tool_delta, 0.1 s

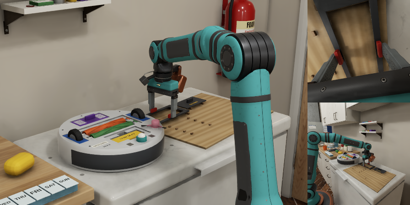R 36 648 1774, 0 100 0, -77 0 64, 91. Camera 684, 0 33 94, 100 -1 0

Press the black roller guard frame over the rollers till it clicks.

R500500500500500500490
